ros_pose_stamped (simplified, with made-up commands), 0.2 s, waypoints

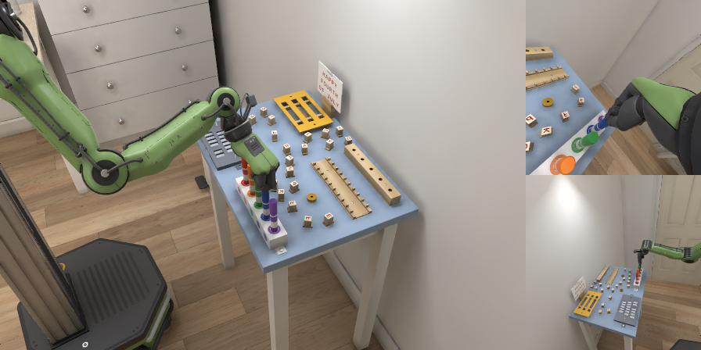R 486 -473 154, 1 0 -100, 23 -97 0, 0, tips 14 40 124, 22 45 124, 6 47 124, -10 43 56. Base. Camera 102 -1155 927, 35 64 -69, 85 -52 -4
pose: {position: {x: 0.4858, y: -0.4730, z: 0.1545}, orientation: {x: 0.994, y: 0.114, z: 0.004, w: 0.001}}
gripper: {position: 0.0000}
thumb: {thumb_x: 0.0141, thumb_y: 0.0400, thumb_z: 0.1244}
index: {index_x: 0.0224, index_y: 0.0452, index_z: 0.1238}
middle: {middle_x: 0.0062, middle_y: 0.0466, middle_z: 0.1235}
ring: {ring_x: -0.0099, ring_y: 0.0430, ring_z: 0.0565}
base: {forward: 0.0000, left: 0.0000, turn_left: 0.000}

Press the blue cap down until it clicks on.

pose: {position: {x: 0.4858, y: -0.4730, z: 0.1495}, orientation: {x: 0.993, y: 0.117, z: 0.000, w: 0.000}}
gripper: {position: 0.0003}
thumb: {thumb_x: 0.0153, thumb_y: 0.0485, thumb_z: 0.1215}
index: {index_x: 0.0224, index_y: 0.0472, index_z: 0.1238}
middle: {middle_x: 0.0062, middle_y: 0.0476, middle_z: 0.1235}
ring: {ring_x: -0.0099, ring_y: 0.0413, ring_z: 0.0601}
base: {forward: 0.0002, left: 0.0000, turn_left: 0.001}
